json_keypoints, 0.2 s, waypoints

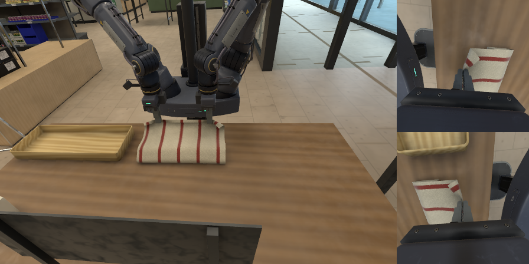R 337 -98 942, 0 0 -100, -100 -1 0, 2. L 333 103 940, 0 0 -100, 100 2 0, 2. Base. Camera 966 153 1392, -77 -12 -63, -10 99 -7
{"right": {"points": [336.8, -97.4, 1062.1, 347.7, -97.4, 942.1, 325.5, -97.7, 942.1]}, "left": {"points": [333.0, 103.3, 1059.7, 344.2, 103.5, 939.7, 322.0, 103.1, 939.7]}, "base": [0.0, 0.0, 0.000]}

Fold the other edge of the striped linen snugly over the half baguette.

{"right": {"points": [324.7, -97.6, 1028.5, 334.6, -97.5, 908.5, 314.5, -97.8, 908.5]}, "left": {"points": [320.9, 103.4, 1026.1, 331.1, 103.4, 906.1, 311.1, 103.1, 906.1]}, "base": [0.2, -0.3, 0.000]}
